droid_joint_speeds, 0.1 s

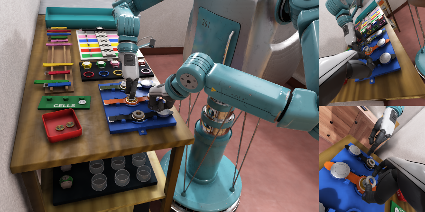R joints 59 34 -72 113 54 -59 6, 420 -30 843, 1 0 -100, 40 92 0, 15, tips 18 25 107, 17 67 108, 7 44 64. L joints 56 51 -65 117 77 -60 -23, 403 129 859, -1 2 -100, -19 98 2, 0, tips 33 -78 94, 29 -110 121, 5 -40 64. Torso joints 286. Base. Camera 736 593 1297, -47 -67 -57, -86 51 11

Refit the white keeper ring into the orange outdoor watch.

[0.00, 0.00, 0.00, -0.01, 0.01, 0.00, -0.01, 0.99, 0.000, 0.000, 0.000, 0.000, 0.000, 0.000, 0.000, 0.010, -0.006, 0.00, -0.01, 0.00, -0.01, 0.01, 0.00, -0.01, 1.00, 0.000, 0.000, 0.000, 0.000, 0.000, 0.000, 0.000, 0.000, 0.000, 0.000, 0.000, 0.000, 0.00]
